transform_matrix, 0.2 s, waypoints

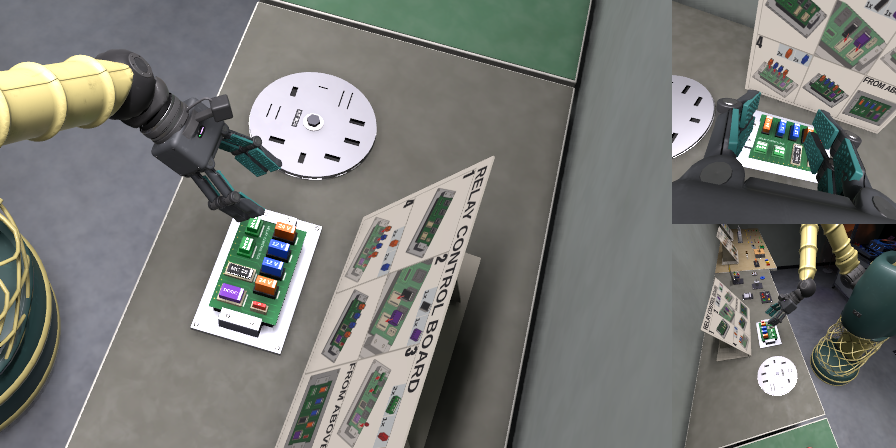R 733 -156 180, 73 -19 -65, -25 -97 0, 65. Camera 765 -838 1296, 6 49 -87, 100 2 8
matrix: 0.632 -0.248 0.735 0.733 -0.164 -0.969 -0.186 -0.156 0.758 -0.003 -0.653 0.180; gripper: 0.065

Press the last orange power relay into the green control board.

matrix: 0.638 -0.251 0.728 0.723 -0.164 -0.968 -0.190 -0.157 0.752 0.002 -0.659 0.187; gripper: 0.077
